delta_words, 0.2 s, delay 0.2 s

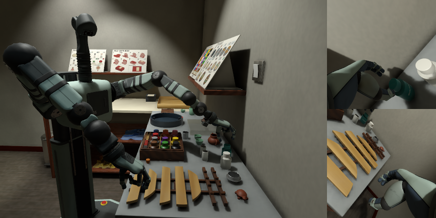R -87 375 512, -1 100 -1, 100 1 -2, 45, tips 13 10 104, 20 68 105, 6 69 106, -8 34 55. L 318 374 891, 25 97 -3, -97 25 6, 48, tips 12 -9 105, 20 -70 105, 6 -69 105, -8 -34 55. Base. Camera 1282, 0 25 97, 100 -1 0

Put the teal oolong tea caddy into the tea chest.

R left 1 up 1 away 1 open 1t500500500i500500500m500501500r500500500 L right 8 down 7 ccw 1 tipright 1 open 1t500500500i500500500m500500500r500500500 B500500500
